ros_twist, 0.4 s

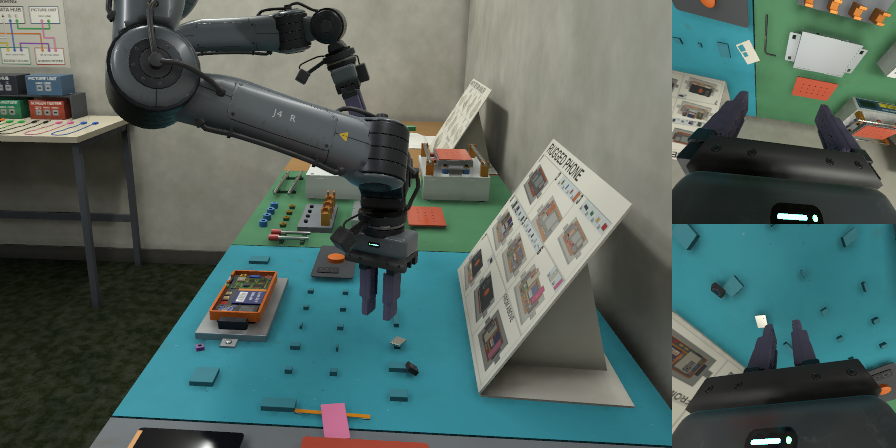R 321 -240 54, -1 1 -100, -90 44 1, 24. L 276 248 257, 34 0 -94, 0 100 0, 94. Base. Camera 313 -1079 458, -6 95 -31, 100 7 1

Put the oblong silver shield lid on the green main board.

right_twist: {linear: {x: 0.068, y: -0.041, z: -0.002}, angular: {x: -0.01, y: -0.01, z: -0.13}}
right_gripper: {position: 0.024}
left_twist: {linear: {x: 0.000, y: 0.000, z: 0.000}, angular: {x: 0.00, y: 0.00, z: 0.00}}
left_gripper: {position: 0.094}
cmd_vel: {linear: {x: 0.000, y: 0.000}, angular: {z: 0.000}}
